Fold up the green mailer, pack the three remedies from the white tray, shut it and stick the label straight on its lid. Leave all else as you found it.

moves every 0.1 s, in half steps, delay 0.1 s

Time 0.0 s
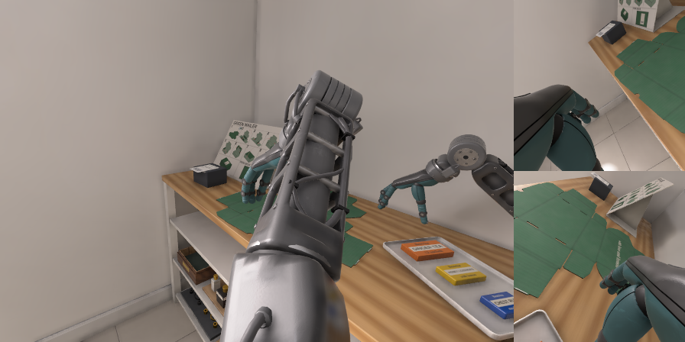C516 R605573418500600501437499578096t515488623i521606624m504606625r487607622e686575360 L510548363500600500562499422096t515512623i521394624m504394625r487393622e505540265

hold
R500498500 L500498500
R500492500e500492500 L500492500e500492500
R500484500e500484500 L500484500e500484500
R500476500e500476500 L500476500e500476500
R500470500e500470500 L500470500e500470500
R500462500e500462500 L500462500e500462500
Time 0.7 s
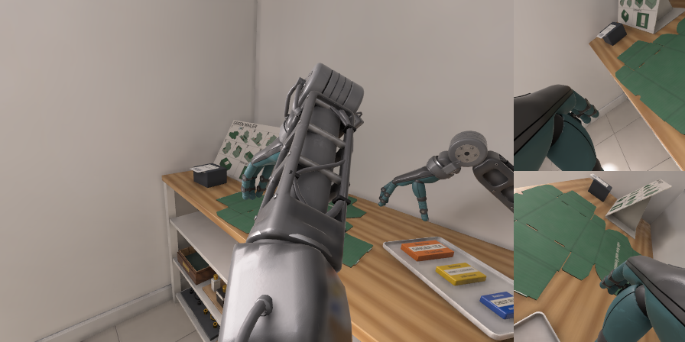C516 R605570418500600501437499578096t515488623i521606624m504606625r487607622e686572360 L510545363500600500562499422096t515512623i521394624m504394625r487393622e505538265

R499456501e500456500 L499456501e500456500
R500450500e497454503 L500450500e500452503
R500446500e496454504 L500446500e499452504
R500448500e496454504 L500448500e500454503
R500454500e499454501 L500454500e500454500
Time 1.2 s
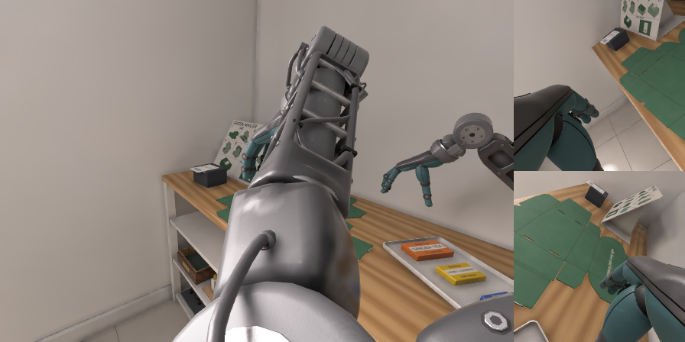C516 R605558418500600501437499578096t515488623i521606624m504606625r487607622e685562361 L510534363500600500562499422096t515512623i521394624m504394625r487393622e505527265

R500458500e501454499 L500458500e500456500
R500454500e500454500 L500454500e500454500
R500452500e500454500 L500452500e500454500
R500454500e501454499 L500454500e500454500
R500456500e501454499 L500456500e500454500
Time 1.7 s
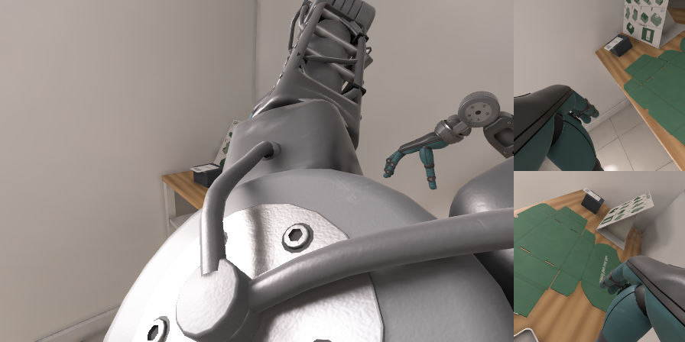C516 R605546418500600501437499578096t515488623i521606624m504606625r487607622e685550361 L510522363500600500562499422096t515512623i521394624m504394625r487393622e505515265

R500454500e500454500 L500454500e500454500
R500454500e500454500 L500454500e500454500
R500454500e500454500 L500454500e500454500
R500456500e501454499 L500456500e500454500
R500454500e500454500 L500452500e500452500
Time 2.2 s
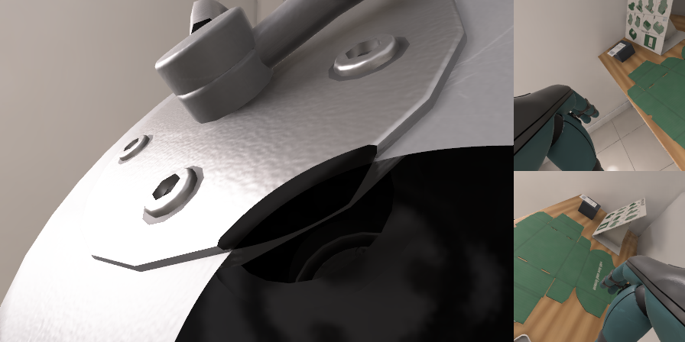C516 R605535418500600501437499578096t515488623i521606624m504606625r487607622e685539361 L510510363500600500562499422096t515512623i521394624m504394625r487393622e505504265

R500454500e500454500 L500454500e500454500
R500456500e501456499 L500456500e500456500
R500458500e501456499 L500458500e501456499
R500454500e500454500 L500454500e500454500
R500454500e500454500 L500454500e500454500
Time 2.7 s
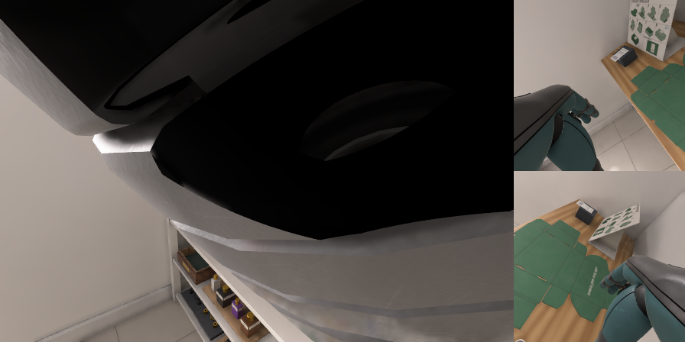C516 R605524418500600501437499578096t515488623i521606624m504606625r487607622e685527361 L510499363500600499562499422096t515512623i521394624m504394625r487393622e505493265

R500452500e500454500 L500454500e500454500
R500454500e500454500 L500454500e500454500
R500456500e501454499 L500456500e500454500
R500456500e501454499 L500454500e500454500
R500452500e500454500 L500452500e500454500
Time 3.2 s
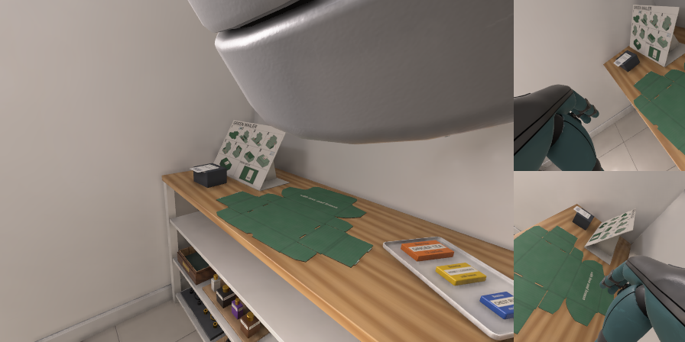C516 R605512418500600501437499578096t515488623i521606624m504606625r487607622e685516361 L510488363500600500562499422096t515512623i521394624m504394625r487393622e505481265

R500452500e499454501 L500452500e500452500
R500454500e500454500 L500456500e500454500
R500456500e501454499 L500456500e500454500
R500454500e500452500 L500454500e500454500
R500452500e500452500 L500450500e500452500
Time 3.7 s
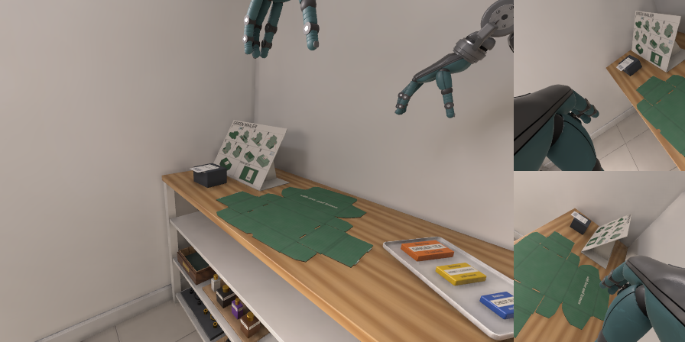C516 R605501418500600501437499578096t515488623i521606624m504606625r487607622e685504361 L510476363500600499562499422096t515512623i521394624m504394625r487393622e505469265

R500452500e500454500 L500452500e500452500
R500454500e500454500 L500454500e500454500
R500458500e501456499 L500458500e500456500
R500462500e503456497 L500462500e500458497
R500470500e505460494 L500470500e501462496
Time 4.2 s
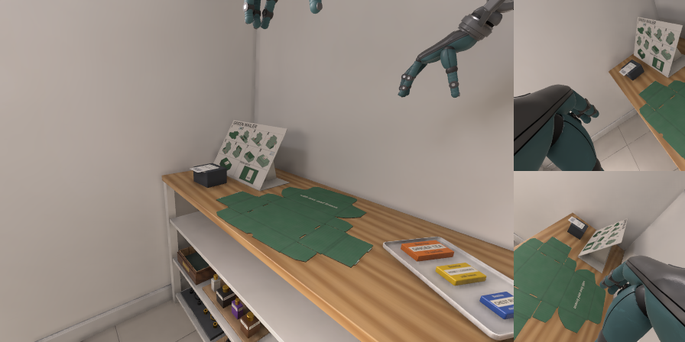C516 R605489418500600501437499578096t515488623i521606624m504606625r487607622e685493361 L510464363500600500562499422096t515512623i521394624m504394625r487393622e505458265

R500476500e504470496 L500478500e501472496
R500486500e501482499 L500486500e501484499
R500492500
L500496500
hold
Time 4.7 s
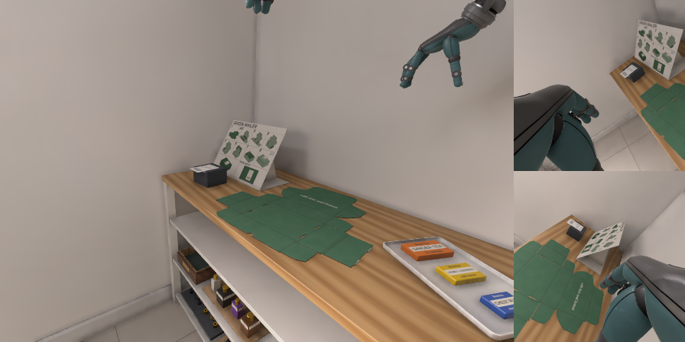C516 R605484418500600501437499578096t515488623i521606624m504606625r487607622e686486360 L510460363500600500562499422096t515512623i521394624m504394625r487393622e505452265

hold
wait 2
Ri499500500m500495500r500499500
Ri497500500m500471496r500482501
Ri495500500m501447477r501452490
Rm502449460r502438461
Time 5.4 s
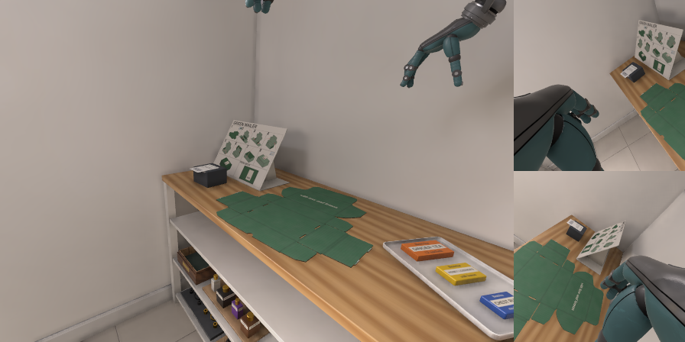C516 R605484418500600501437499578093t515488623i519606624m504585623r488594623e686486360 L510459363500600500562499422096t515512623i521394624m504394625r487393622e505452265

Ri497500500m502471456r502458450
Rm501490473r502485463
Rr501498481
Rm500499497r500500492
R501502496t500504501i500493501 L503504497t500496501i500504501m500505500r500505500
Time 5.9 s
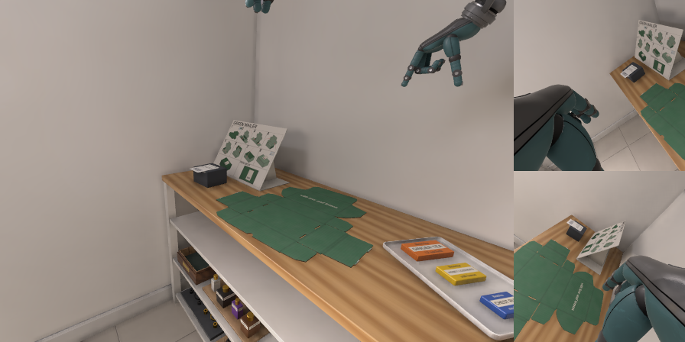C516 R605484418500600501437499578072t515488623i515605624m506543575r490540569e686486360 L510459363500600500562499422096t515512623i521394624m504394625r487393622e505452265

R506522476t500512501i500484500 L520530481t500489501i500512501m500512500r500512500
R511544448t500513501i500485497 L540562458t500488501i500514501m500512500r500512500
R518562430t500511498i500487489 L555584442t500488500i500511500m500512500r500512500
R516562428t500510493i501488484 L556586440t500497500i500499500m500501500r500506500
R515562430t500512485i501489487 L556584443t500489500i500505500m500504500r500507500
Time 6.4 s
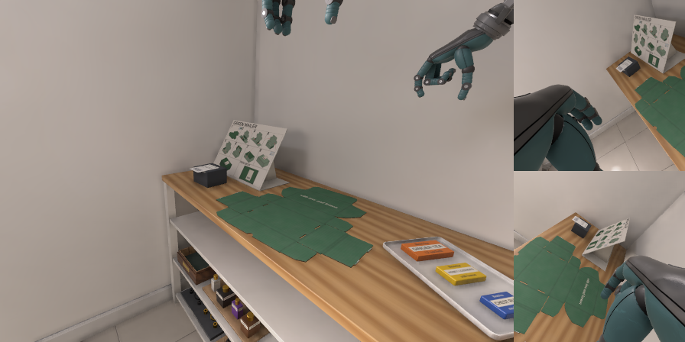C516 R608493408500600501437499578045t515503623i515583617m506543575r490540566e692488352 L518471355500600500562500422073t515497624i521410626m504409625r488409622e506457257

R515562430t501511485i501492494 L556586443t500495500i500504500m500505500
R516562428t501511489i500497498 L556586443i500503500m500505500
R516562428t500504496i500498500 L556586443t500498500i500501500m500501500e517514437
R516562428t500503499 L555584442500500500500t500488500i500506500m500502500
R516564431i500498500r500500499 L554584443t500498500i500501500m500501500
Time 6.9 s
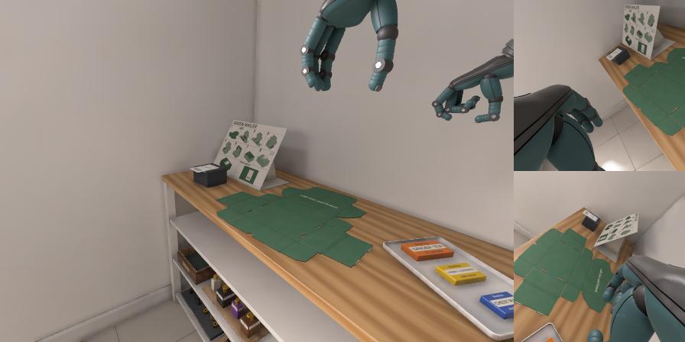C516 R611508390500600501437499578025t516519607i516574608m506543575r490540566e704488334 L532493340500600500562500422063t515491625i521413626m504413625r488414622e511463240

R516564431t500504499i500496499m500500498r500500498 L556586443t500504500i500500499m500502500
R515562430t500500499i500499500m500500499r500499500 L556586443i500499500
R515562430t500501500i500501500m500500501r500500501 L555586442
R515562430m500500501 L554586443
R516562431 L556586443e526510459
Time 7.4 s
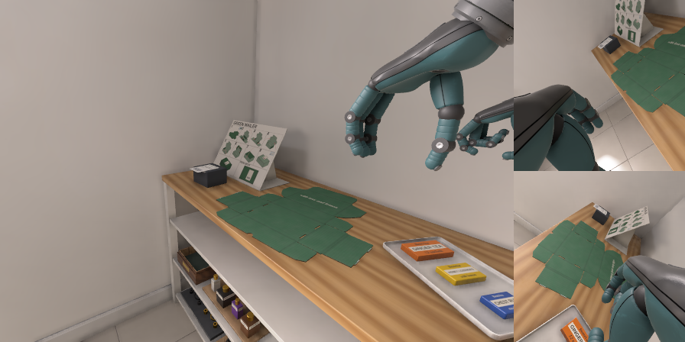C516 R615524373500600501437499578022t516521606i517572607m506543574r490540566e713483317 L546514326500600500562500422062t515492625i521415626m504415625r488414622e517467227

R516562428 L556586443e526510465
R515562430499502501500 L555584442
R515562430 L555584442
R515562430 L556586443
R518562430 L555586445
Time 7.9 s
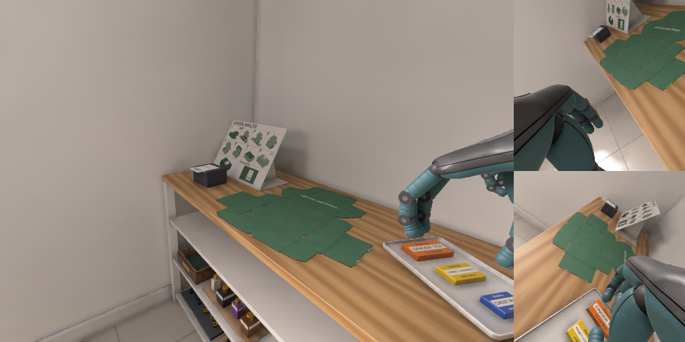C516 R619540355500600500438499578022t516521607i517573607m506543574r490540566e718477303 L560535312500600500562500422062t515492625i521415626m504415625r488414622e525470217

R516562428 L555586445
R515560433 L552582445e533516484
R509540454 L538556461
hold
R500500500
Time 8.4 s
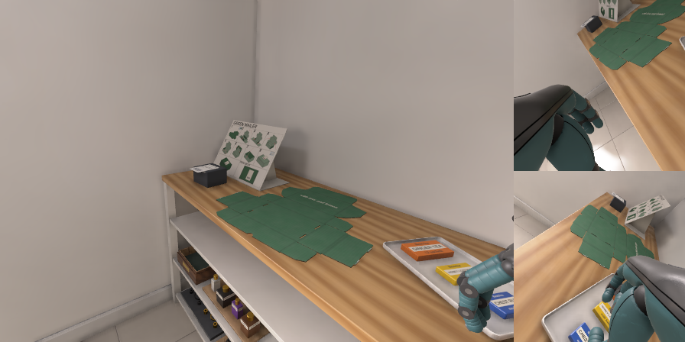C516 R622553340500600500438499578022t516521607i517573607m506543574r490540566e717471291 L572553299500600500562500422062t515492625i521415626m504415625r488414622e533474212

R499500501499500499500
hold
hold
L500500500
B501500499
B503500496
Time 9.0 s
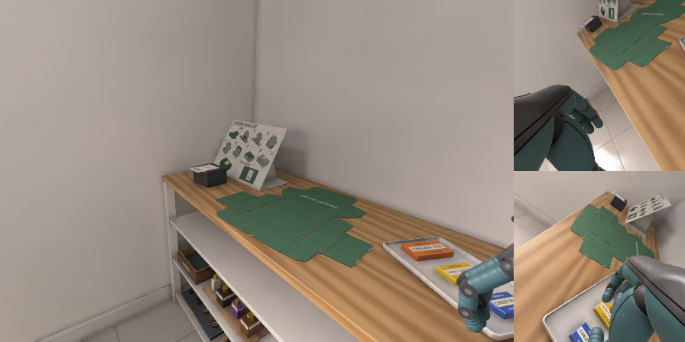C516 R622553340500600500438500578022t516521607i517573607m506543574r490540566e717472291 L571553300500600500562500422062t515492625i521415626m504415625r488414622e533474212

L500500500501500501500 B508500492
B513500487
B518500482
B522500477
B527501472
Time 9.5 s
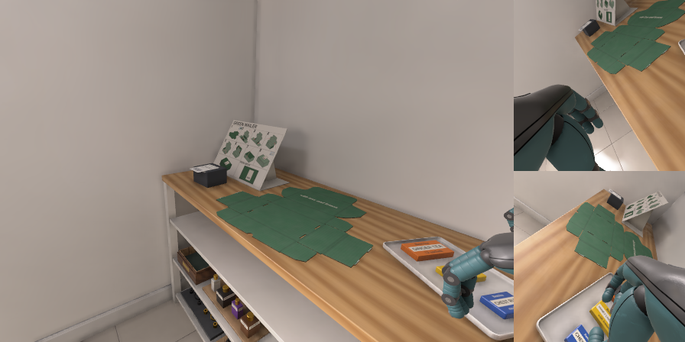C516 R621553344500600500440500580022t516521607i517573607m506543574r490540566e715472292 L569553305500600500560500420062t515492625i521415626m504415625r488414622e528474219

B532502467
B537503463
B542503459
B546505456
B551508452
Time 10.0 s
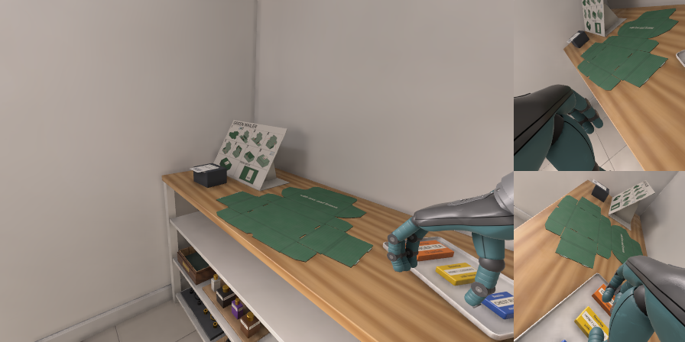C516 R618553357500600500450500587022t516521607i517573607m506543574r490540566e705472294 L562553324500600500550500413062t515492625i521415626m504415625r488414622e512474243

B555510448
B559512445
B562516442
B565520440
B568523438
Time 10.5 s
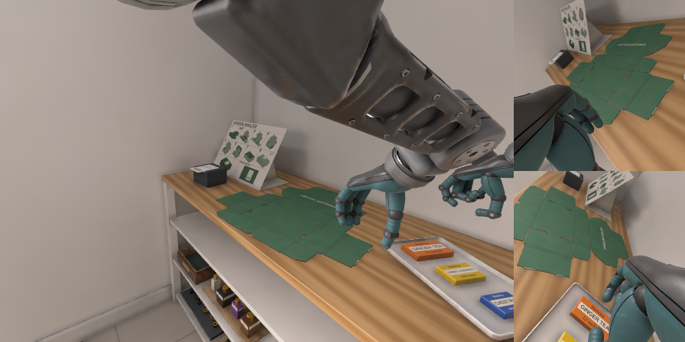C516 R612553378500600500466500594022t516521607i517573607m506543574r490540566e686472300 L551553356500600500533500406062t515492625i521415626m504415625r488414622e486474285

B569527436
B570531434
B571535433
B571538432
B569542432
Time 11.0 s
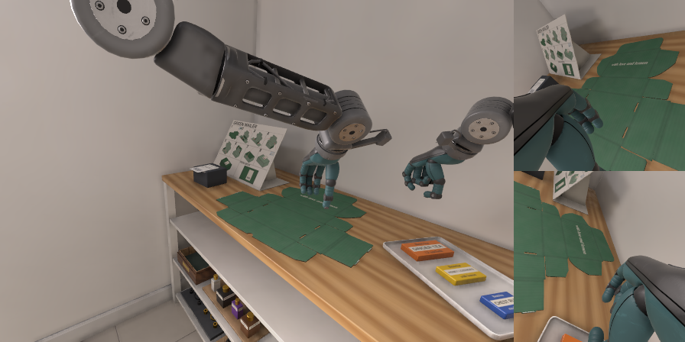C516 R602553403500600500488500599022t516521607i517573607m506543574r490540566e657472311 L537553395500600500512500401062t515492625i521415626m504415625r488414622e459474340

B566546431
B564549432
B561551432
B558553434
B553554435
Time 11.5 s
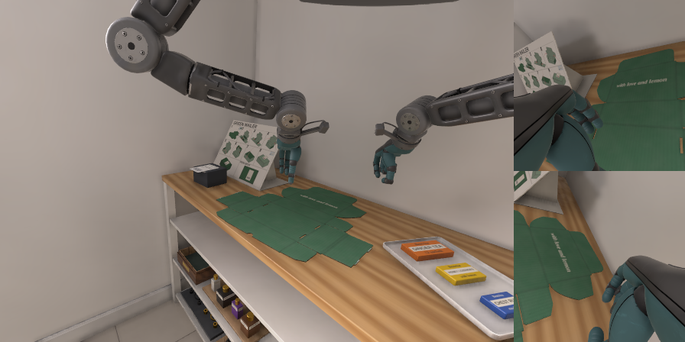C516 R589553427500600500512500599022t516521607i517573607m506543574r490540566e621472324 L525553434500600501488501401062t515492625i521415626m504415625r488414622e435474400

B549554437
B544554439
R501500499 B540553441
B536551444
B531549447
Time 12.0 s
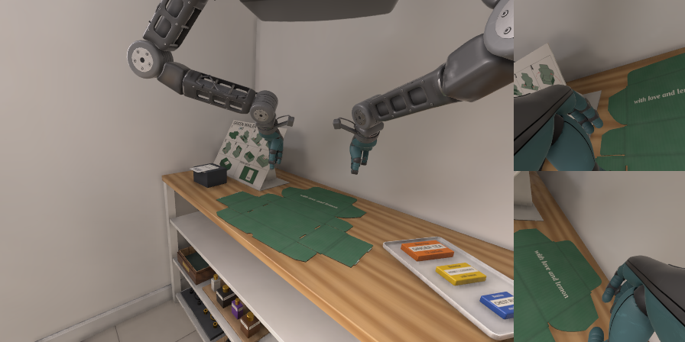C516 R576553445500600500533500594022t516521607i517573607m506543574r490540566e585472338 L515553467500600500467500406062t515492625i521415626m504415625r488414622e420474452

B526547450
B523543454
B520539457
B516536462
B513532466
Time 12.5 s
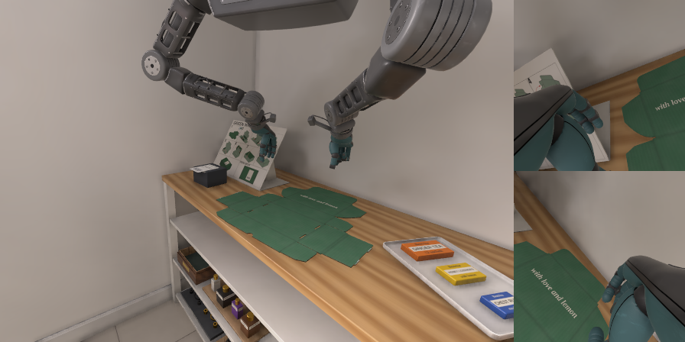C516 R566553458500600500549500587022t516521607i517573607m506543574r490540566e556472350 L509553489500600501451501413062t515492625i521415626m504415625r488414622e413474491

B511528471
B508523475
B506519479
B505514484
B503510489
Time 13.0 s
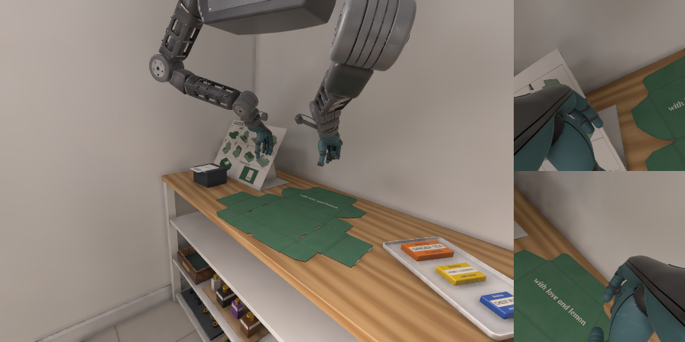C516 R559553463500600500557500582022t516521607i517573607m506543574r490540566e539472357 L506553500500600500443500418062t515492625i521415626m504415625r488414622e411474511

hold
hold
hold
hold
hold
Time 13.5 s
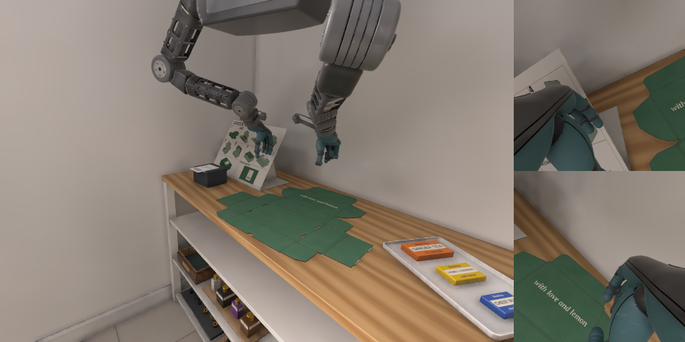C516 R558553464500600500559500581022t516521607i517573607m506543574r490540566e536472359 L506553502500600500441500419062t515492625i521415626m504415625r488414622e411474515

hold
R482504484501500499500e504488487 L513504485500516500500
R464510468e503478476 L527508473500532500500
R452514457503498497500e487468472 L535510464500542500500
R454514459504498498500e473464476 L533510463500542500500
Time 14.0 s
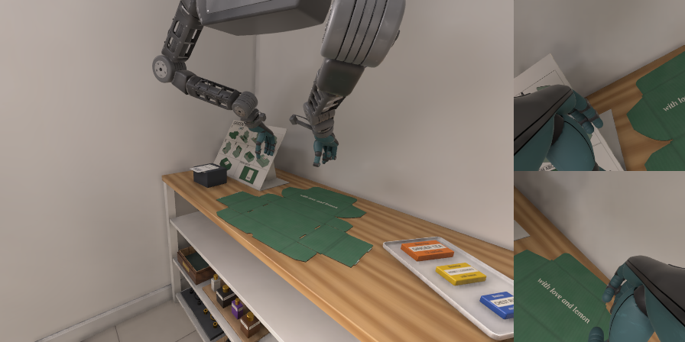C516 R555554461501600500559499581022t516521607i517573607m506543574r490540566e537469357 L508554499500600500433500425062t515492625i521415626m504415625r488414622e412474516

R454512459504500498500e476466479 L533508463500540500500
R455512457503500497500e492472479 L533510463500540500500
R455512460503500497500e505478480 L535510464500542500500
R453512460504500498500e512480481 L535510467500542500500
R454514459504500498500e516484482 L535510464499542501500
